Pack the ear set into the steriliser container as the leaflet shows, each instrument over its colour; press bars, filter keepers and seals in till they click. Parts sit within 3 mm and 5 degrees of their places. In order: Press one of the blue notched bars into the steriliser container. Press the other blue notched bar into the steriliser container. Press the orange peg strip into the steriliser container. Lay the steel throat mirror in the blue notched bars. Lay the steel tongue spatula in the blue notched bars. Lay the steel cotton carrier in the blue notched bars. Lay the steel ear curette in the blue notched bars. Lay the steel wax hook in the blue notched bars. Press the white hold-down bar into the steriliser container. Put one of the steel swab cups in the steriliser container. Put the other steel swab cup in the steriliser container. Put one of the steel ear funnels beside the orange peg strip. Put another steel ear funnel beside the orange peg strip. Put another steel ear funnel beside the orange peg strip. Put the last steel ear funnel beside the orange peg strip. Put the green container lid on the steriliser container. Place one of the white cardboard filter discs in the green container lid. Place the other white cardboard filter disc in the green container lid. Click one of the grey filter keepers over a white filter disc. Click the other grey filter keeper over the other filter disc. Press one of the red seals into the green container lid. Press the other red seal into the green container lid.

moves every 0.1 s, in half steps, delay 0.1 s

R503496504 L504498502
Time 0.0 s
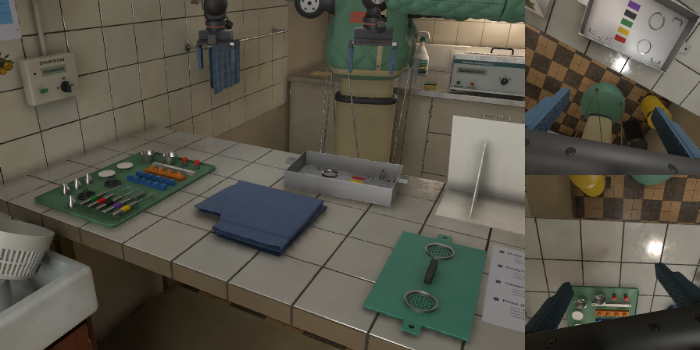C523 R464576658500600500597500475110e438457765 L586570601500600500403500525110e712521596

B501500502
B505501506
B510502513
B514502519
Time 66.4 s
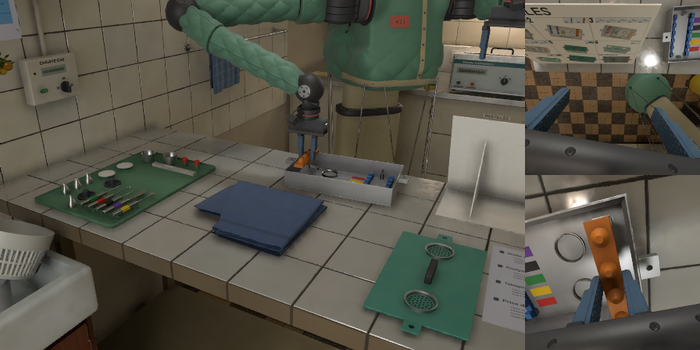C523 R538632582500600500409500542027e440527645 L661552548500600500426500567110e775514599

hold
R501498503
R501508503
R501520503
R501536503
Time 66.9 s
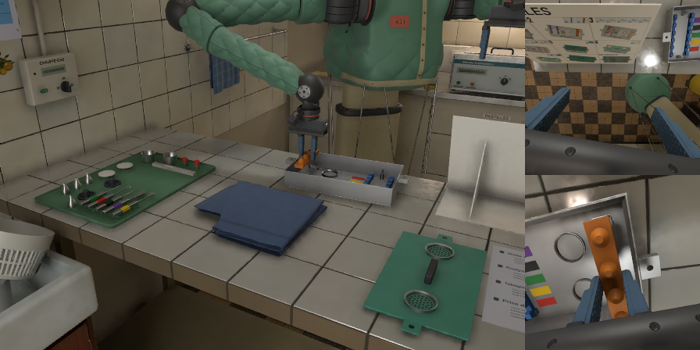C523 R538633582500600500409500542027e440527644 L661552548500600500426500567110e775514599

R501546503
R502544501
R501534503
R501524503
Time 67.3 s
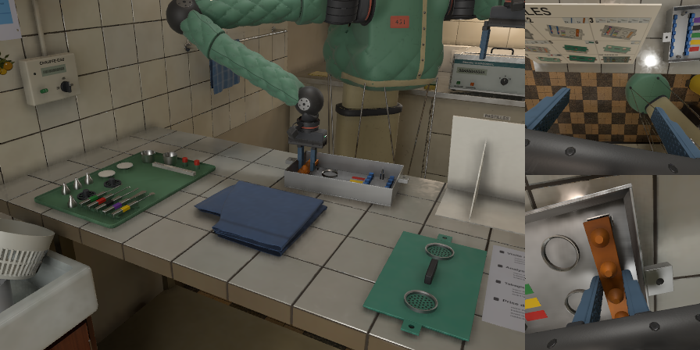C523 R538642582500600500409500542027e442529639 L661552548500600500426500567110e775514599

R503518504
R503514504
R501514503
hold
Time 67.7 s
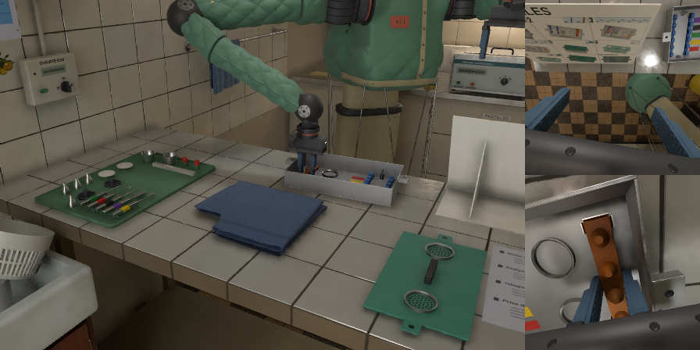C523 R538646582500600500409500542027e442530637 L661552548500600500426500567110e775514599

hold
R501506503
R501500503
R501498503
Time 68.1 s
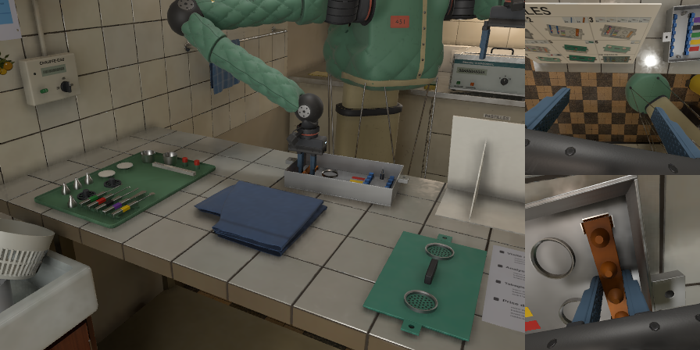C523 R538646582500600500409500542027e442530637 L661552548500600500426500567110e775514599

hold
hold
R502498501497500501510
R502498501497500501506
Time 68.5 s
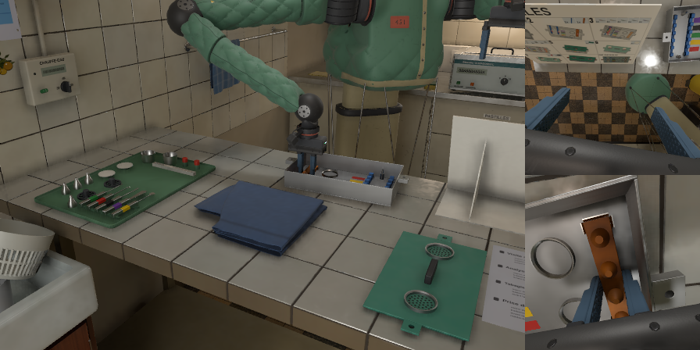C523 R538646582500600500409500542027e442530637 L661552548500600500426500567110e775514599

hold
R501498503500500500500
R503492504
R503480504
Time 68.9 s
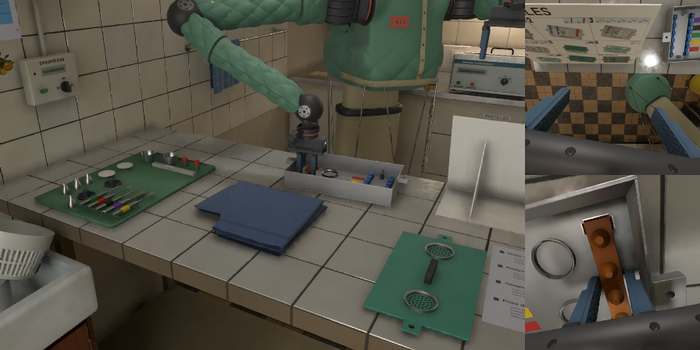C523 R538647582500600500409500542033e442530637 L661552548500600500426500567110e775514599

R501462503
R501440503
R497424501
R490416497
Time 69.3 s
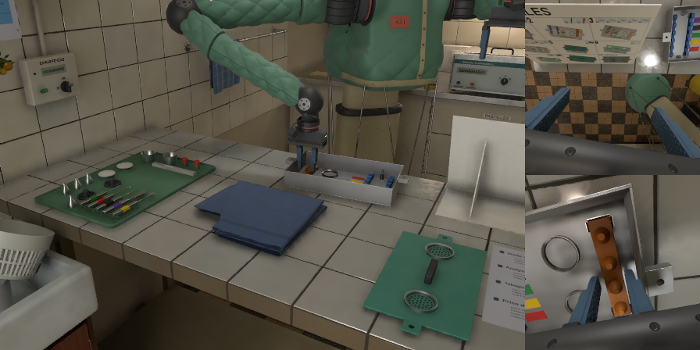C523 R538639582500600500409500542033e441529641 L661552548500600500426500567110e775514599

R468428488
R438446473
R413470460e490498551 Le493504492
R393486450500502500500e492504546
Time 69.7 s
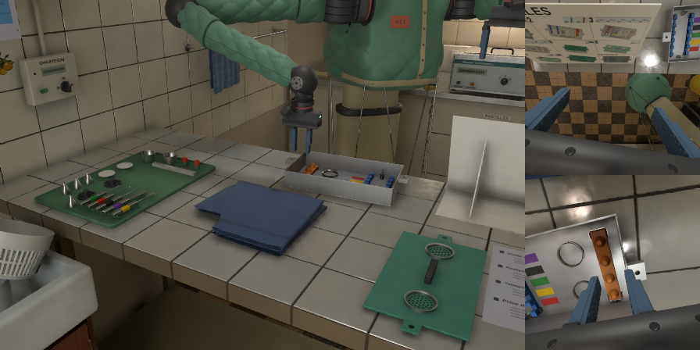C523 R531625579500600500409500542033e438525653 L661552548500600500426500567110e775514599

R382496444e494502538
R378498444499502502500e496500525
R385496448499502502500e499500511
R385496448
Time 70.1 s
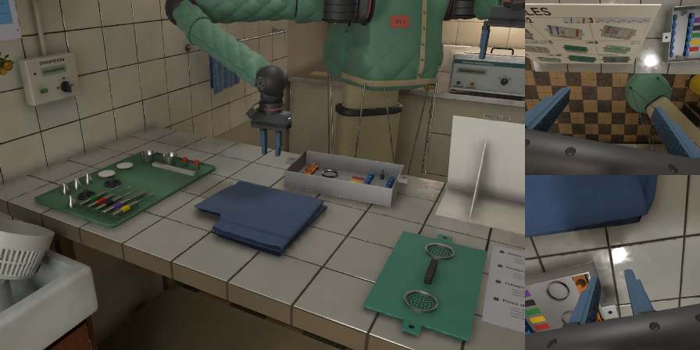C523 R507623567500600500410500543033e436525664 L661552548500600500426500567110e775514599

R386496446
R387498449499502502500
R383498447
R383500447499502502500e506506471
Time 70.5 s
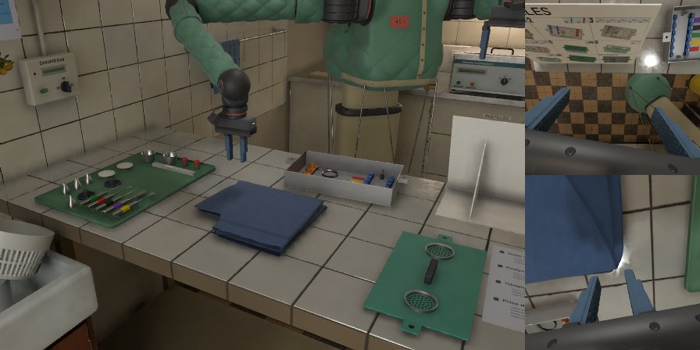C523 R482623555500600500410500544033e436524666 L661552548500600500426500567110e775514599

R383504447e505510464
R388504447499502502500
R387506449
R385508448499502502500
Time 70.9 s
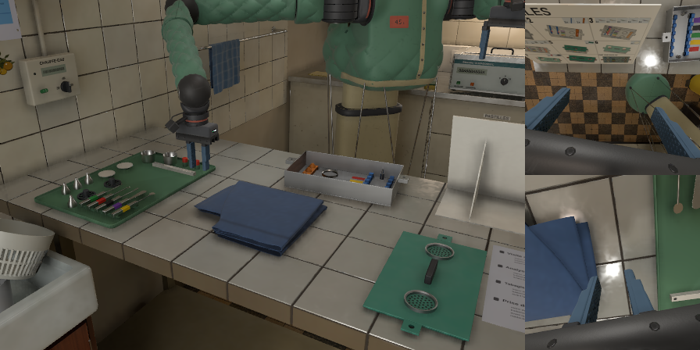C523 R456625544501600500411500545033e437525662 L661552548500600500426500567110e775514600

R386510446
R388512447499502502500
R395512451
R402512454
